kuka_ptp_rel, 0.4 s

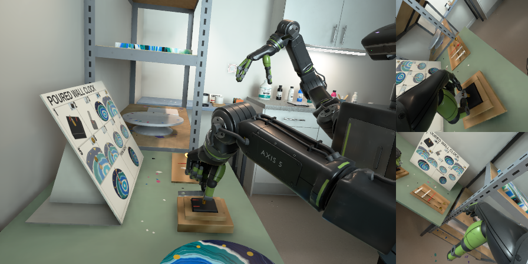R joints 40 109 13 109 113 -99 22, 279 -412 1150, 0 0 -100, 100 0 0, 96, tips 15 -12 123, 21 106 124, 4 106 125, -13 107 122, -28 104 102. L joints 86 36 -76 94 98 -65 -34, 503 50 897, 18 0 -98, -5 100 -1, 10, tips 18 -29 107, 18 -64 108, 6 -45 63, -10 -43 56, -22 -42 51. Torso joints 288. Base. Camera 589 604 1181, -11 -97 -24, -99 9 9

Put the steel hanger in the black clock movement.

L: PTP_REL {A1 -1.89, A2 0.31, A3 -0.55, A4 0.46, A5 -1.34, A6 1.50, A7 -0.45}
L: GRIP(0.0)
L: SET_thumb({thumb_x -0.8, thumb_y 0.6, thumb_z 1.1})
